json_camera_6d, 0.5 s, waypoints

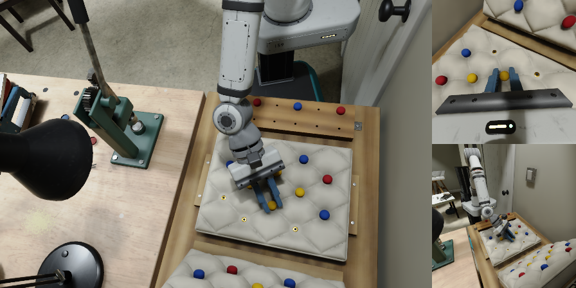R 126 135 715, 41 88 25, -90 43 -3, 20. Camera 738, -16 -43 -89
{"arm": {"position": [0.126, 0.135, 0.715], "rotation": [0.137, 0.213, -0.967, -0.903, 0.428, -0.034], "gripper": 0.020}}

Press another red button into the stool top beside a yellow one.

{"arm": {"position": [0.125, 0.129, 0.706], "rotation": [0.139, 0.217, -0.966, -0.904, 0.427, -0.035], "gripper": 0.035}}
